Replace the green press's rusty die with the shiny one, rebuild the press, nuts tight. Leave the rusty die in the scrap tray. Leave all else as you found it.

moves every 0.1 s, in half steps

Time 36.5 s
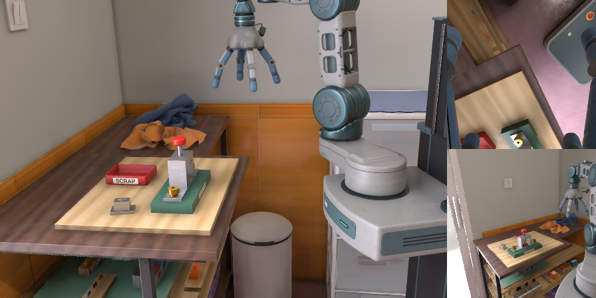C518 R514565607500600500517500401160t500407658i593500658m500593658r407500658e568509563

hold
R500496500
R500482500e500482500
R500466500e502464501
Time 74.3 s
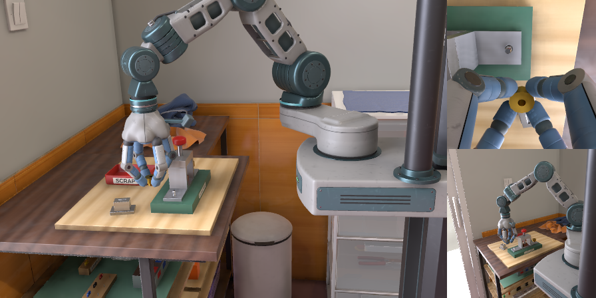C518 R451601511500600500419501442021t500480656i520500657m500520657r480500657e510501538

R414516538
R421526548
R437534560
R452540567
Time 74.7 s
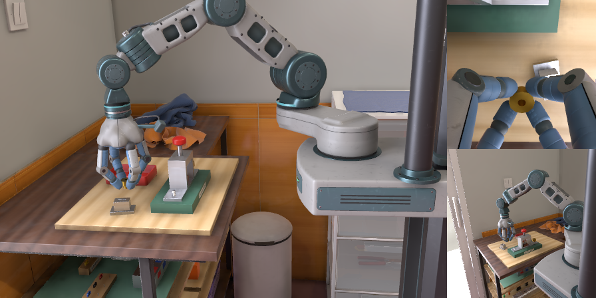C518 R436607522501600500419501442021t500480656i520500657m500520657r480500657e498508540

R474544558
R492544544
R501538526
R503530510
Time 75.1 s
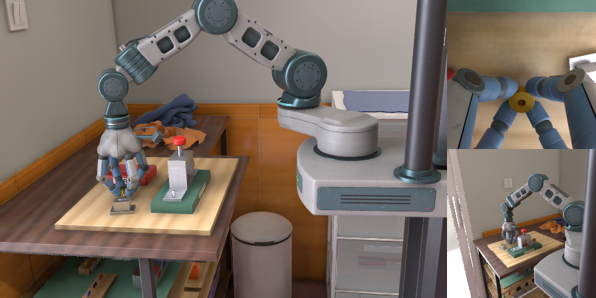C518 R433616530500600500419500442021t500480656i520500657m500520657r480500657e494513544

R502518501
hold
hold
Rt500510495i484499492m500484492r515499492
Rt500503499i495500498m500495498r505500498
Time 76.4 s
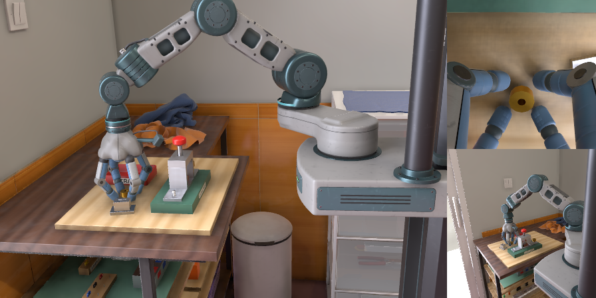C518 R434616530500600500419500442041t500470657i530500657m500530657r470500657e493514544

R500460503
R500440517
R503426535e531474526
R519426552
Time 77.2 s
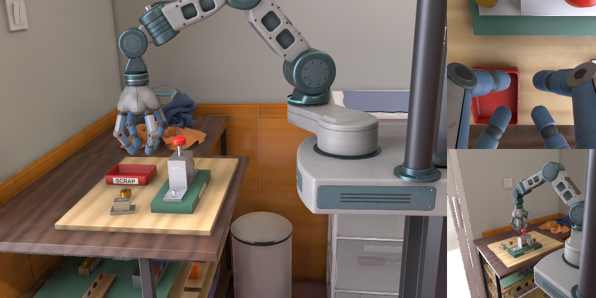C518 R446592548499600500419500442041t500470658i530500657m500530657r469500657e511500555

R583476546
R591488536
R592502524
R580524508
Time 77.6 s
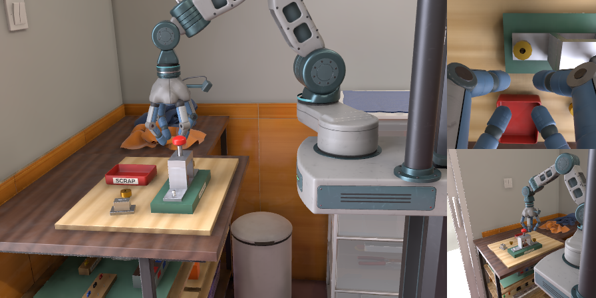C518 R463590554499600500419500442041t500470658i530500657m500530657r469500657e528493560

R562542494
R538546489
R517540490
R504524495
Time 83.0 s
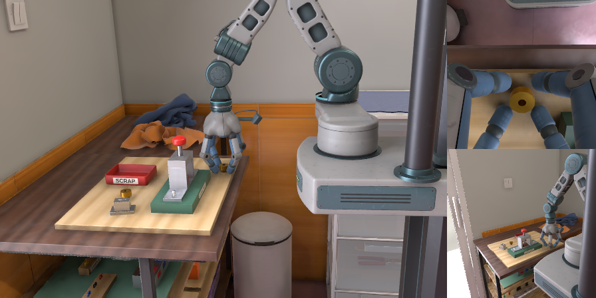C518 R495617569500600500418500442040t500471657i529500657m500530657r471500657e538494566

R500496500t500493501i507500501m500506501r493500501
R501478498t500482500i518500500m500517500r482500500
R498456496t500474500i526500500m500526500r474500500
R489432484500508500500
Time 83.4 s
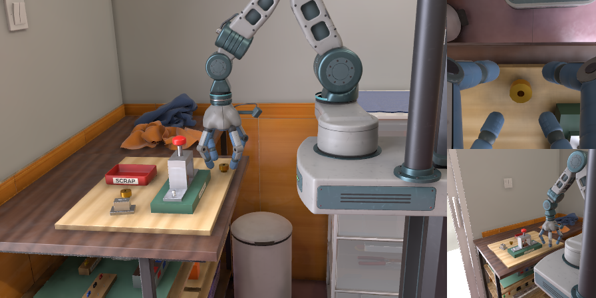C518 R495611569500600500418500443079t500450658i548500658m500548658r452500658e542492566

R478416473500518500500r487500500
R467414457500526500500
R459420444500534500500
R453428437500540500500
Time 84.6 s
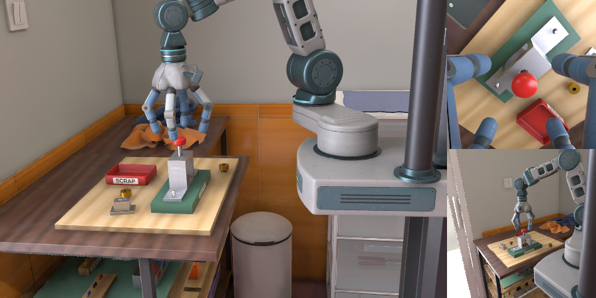C518 R469578533500600500401500516094t500443657i557500657m500556657r444500658e534490554

Re497500498
hold
hold
R500526500
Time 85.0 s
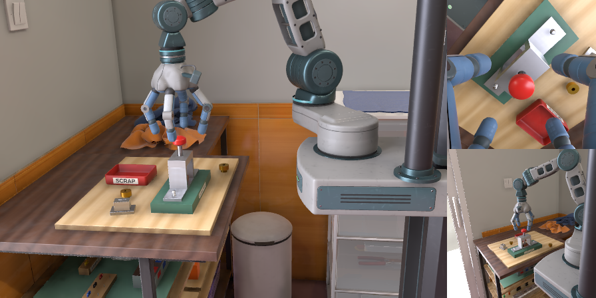C518 R469579532500600500401500517094t500443657i557500657m500556657r444500658e534490554

R500552500
R500566500
R502568501
R500558500
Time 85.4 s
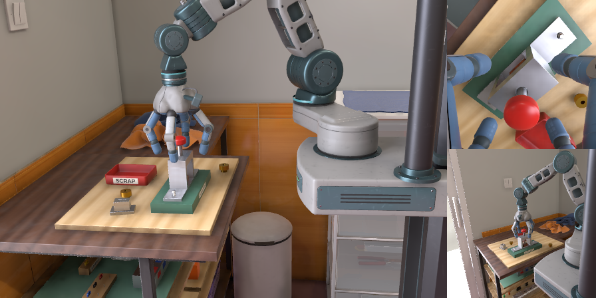C518 R469593533501600500401501516094t500443657i557500657m500556657r444500658e529492553

R500544500
R500522500
R502506501
hold
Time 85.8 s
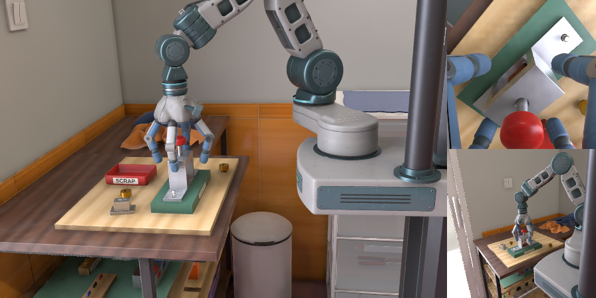C518 R469597533500600500401500516094t500443657i557500657m500556657r444500658e527493552

R500500500t500506500i494500500m500494500r506500500
Rt500512500i488500500m500488500r512500500
Rt500512500i488500500m500488500r512500500
Rt500512500i488500500m500488500r512500500
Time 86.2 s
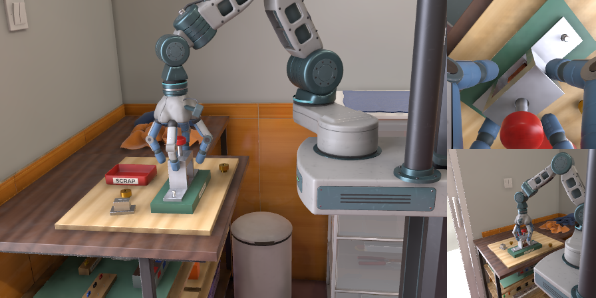C518 R469597532500600500401500516073t500454657i548500658m500546658r452500658e527493552

R500500500t500512500i501500500m500488500r501500500
Rt500512500m500488500r500500499
Rt500512500i501500499m500488500r500500499
Rt500512500m500488500
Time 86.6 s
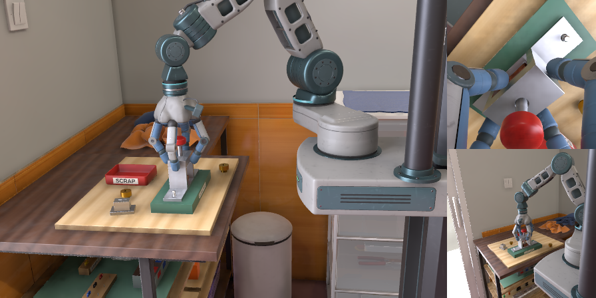C518 R469597533500600500401500516044t500469658i550500658m500532658r452500658e527493552

Rt500501499i492500499m500496498r508500499
Rt500508495i477500494m500485492r524500494
Rt500518489i461500486m500470482r539500485
Rt500525486i454500480m500463476r547500478
Rt500523488m500464478
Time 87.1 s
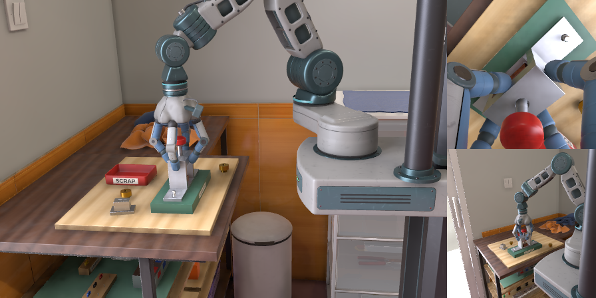C518 R469597533500600500401500516037t500472655i547500657m500528656r455500657e527493552

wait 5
R500496500
hold
hold
hold
R500476500
R500452500
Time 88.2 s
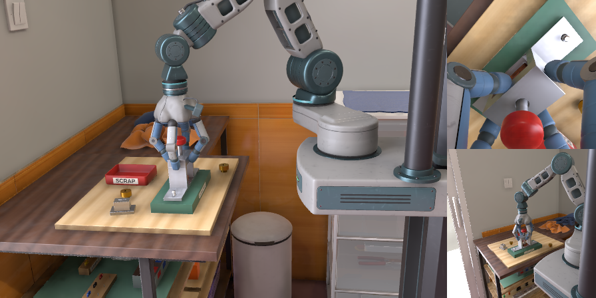C518 R469596533501600500401501516037t500472655i547500657m500528656r455500657e527493552

R500426503499502502500
R501408508500506500500
R503402525500516500500
R506414545500530500500t500521489i454500479m499465479
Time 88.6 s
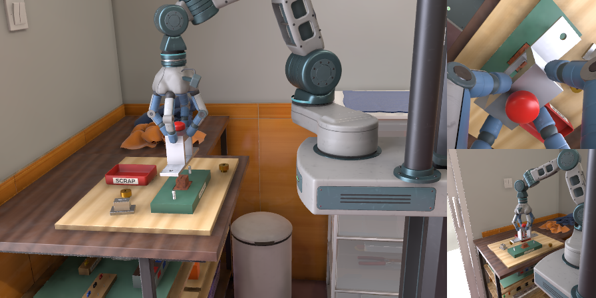C518 R469578535500600500402500522037t500472655i547500657m500528656r455500657e535489555

R510450570500546500500
R512488587501556498500
R510520593501558498500
R511540591500558500500e503512525
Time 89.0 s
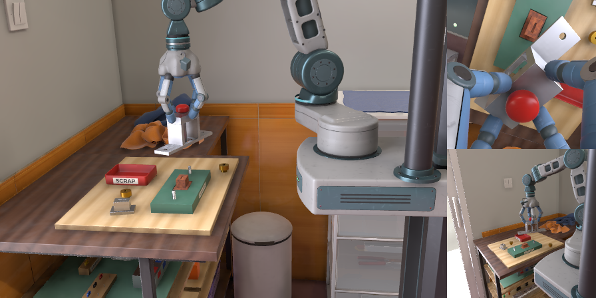C518 R471574552500600500418500557037t500472655i547500657m500528656r455500657e540488560

R512554587500556500500
R513562582502552501500
R509568574502548501500
R509570567500544500500
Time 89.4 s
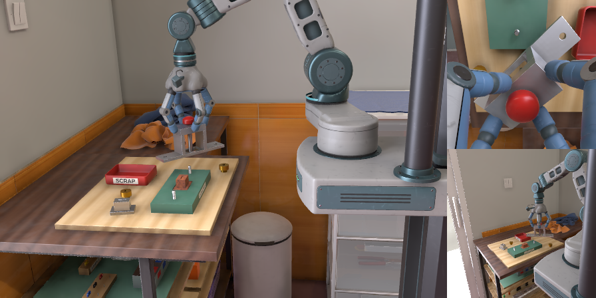C518 R473588570500600500446500584037t500472655i547500657m500528656r455500657e538491565

R509564557500536500500m499465479r546500478
R506558542502526501500m499465479
R502544524502514501500t500520490m499466479
R503530510500506500500m499466480
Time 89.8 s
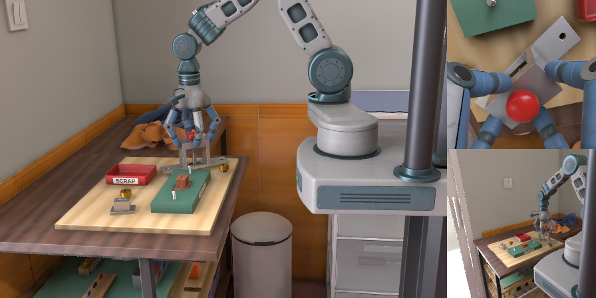C518 R475601579500600500464500593037t500472655i547500657m500528656r455500657e533495569

R502514501m499466480
Rm499466480
R502510501500500500500m499466480
Rm499466480
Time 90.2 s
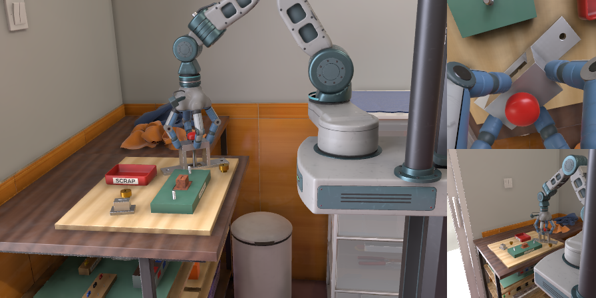C518 R475601579500600500465500594037t500472655i547500657m500528656r455500657e533495569

Rm499466480
R502514501t500516493i464500486m499474486r536500485
Rt500505498i487500497m500491496r513500497
R502512501t500499500i501500500m500501500r499500500
Rt500497500i503500500m500503500r497500500
Rt500495500i505500500m500505500r495500500
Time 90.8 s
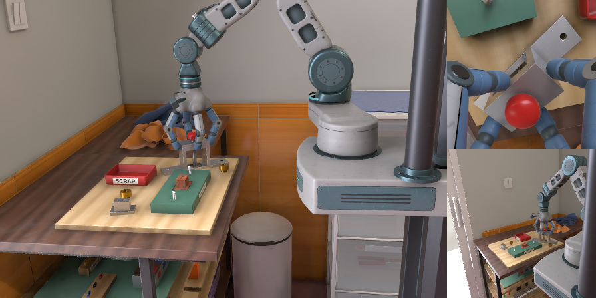C518 R475603579500600500465500594043t500469655i550500657m500531656r452500657e533495569

Rt500476501i516500500m500525501r483500500
Rt500470501i519500500m500526501r483500500
Rt500480501i511500500m500520501r491500500
Rt500493501i501500500r501500500
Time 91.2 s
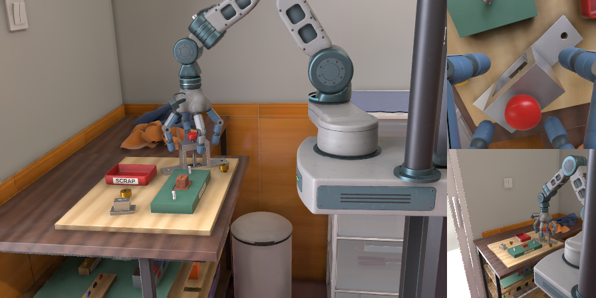C518 R475603580500600500465500594093t500442657i566500657m500555657r438500657e532495570

Ri493500500r505500500
Ri492500500
hold
R498496499m500501500
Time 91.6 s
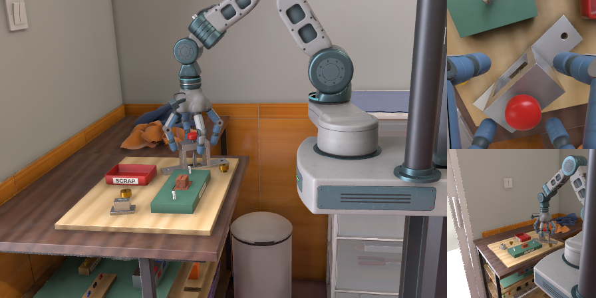C518 R475603579500600500465500594094t500443658i558500657m500556657r442500657e532495570

R498480499
R498460499i499500500
R499436494500496500500
R499422482500488500500
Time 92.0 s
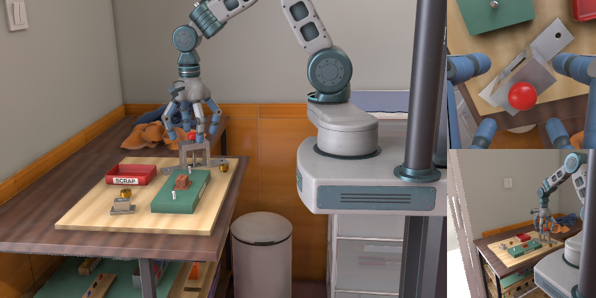C518 R475592578500600500463500593095t500443658i557500657m500556657r443500657e536493569

R495426456500472500500
R491440433501458498500t500506500i494500500m500494500r506500500
R487466418501448498500t500512500i488500500m500488500r512500500
R488492410498444499500t500512500i488500500m500488500r512500500
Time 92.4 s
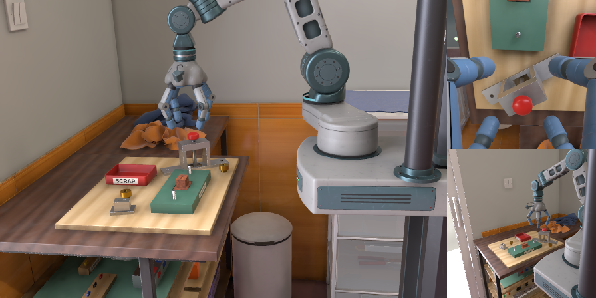C518 R473582564500600500435500576080t500451658i550500657m500550657r450500657e540489564

R489512409498442499500t500512500i488500500m500488500r512500500
R488524410500442500500t500513500i488500500m500488500r512500500e477508475
R488536410500442500500t500511500i488500500m500489500r512500500e471512473
R490544414500446500500t500506500i495500500m500496500r505500500e463512472
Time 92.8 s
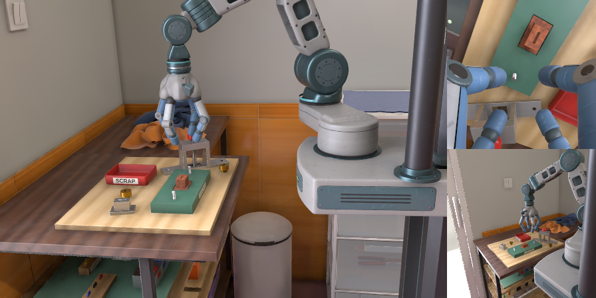C518 R470588544500600500409500542052t500465658i537500657m500536657r463500657e535491558

R491552426500452500500t500502500i495500500m500496500r505500500e461516468
R493554440500462500500t500505498i493500498m500493498r506500498
R496548459497474500500t500501500i498500500m500498500r502500500
R497540478497486500500
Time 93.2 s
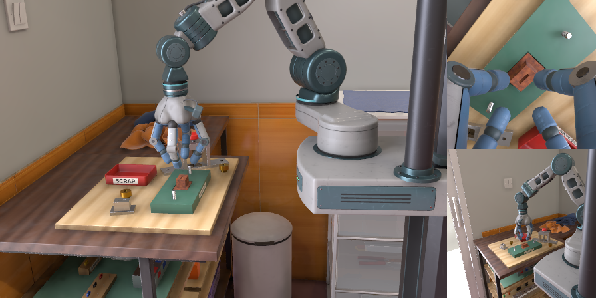C518 R469599533500600500402500518045t500468657i532500657m500532657r467500657e527494552

R499524492499494502500r499500501
Rt500499500
hold
hold
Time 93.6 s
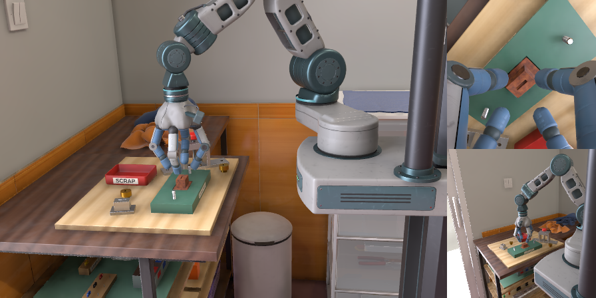C518 R469601532500600500401500516048t500467657i533500657m500534657r466500657e526495551

R499522502
R500544500
R500548500
R500538500
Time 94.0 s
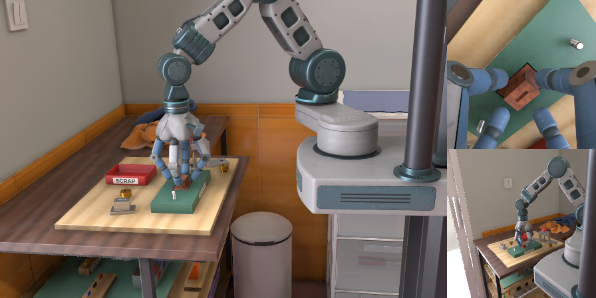C518 R469609532500600500401500516048t500467657i533500657m500534657r466500657e522497550

R500520500
hold
R500500500
Rt500506500i494500500m500495500r506500500
Rt500512500i488500500m500489500r512500500
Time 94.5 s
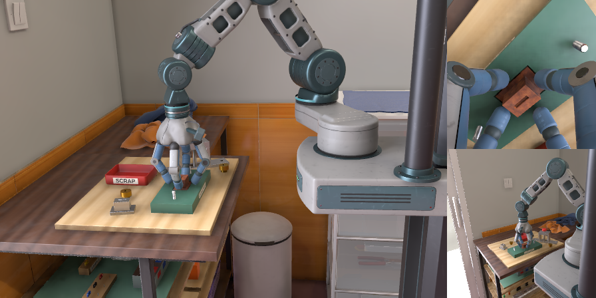C518 R469611532500600500401500516043t500470657i531500657m500532657r469500657e521498550

Rt500512500i488500500m500489500r512500500
R500500500t500512500i488500500m500489500r512500500
Rt500505500i500500499m500490500r499500499
Rt500500499m500496501
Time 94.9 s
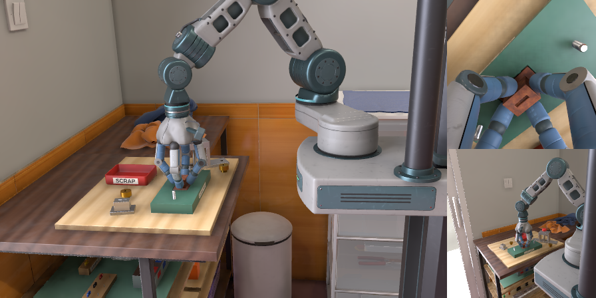C518 R469610532500600500401500516021t500480658i526500659m500520658r474500659e521498550

Rt500503499i494500498m500500499r507500498
Rt500510496i482500494m500490494r519500494
Rt500517492i472500487m500478487r529500487
Rt500521488i465500481m500471482r534500481
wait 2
Ri467500481
hold
R499502502
hold
